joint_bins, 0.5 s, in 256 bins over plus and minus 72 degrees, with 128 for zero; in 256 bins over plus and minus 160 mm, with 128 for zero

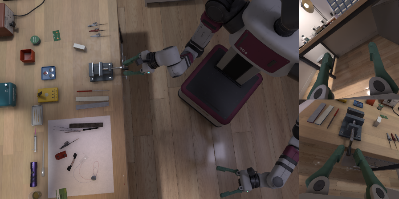R joints 9 2 128 -37 -91 32, 429 -376 782, 60 -59 -54, -70 -71 0, 28. L joints 12 32 75 116 -52 74, 531 246 662, 67 -73 -9, -72 -62 -31, 100. Torso joints 561. Camera 632 -77 1822, -15 -13 -98, -65 76 0

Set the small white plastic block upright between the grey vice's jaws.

133 162 139 171 110 129 176 128 128 128 128 128 128 255 128
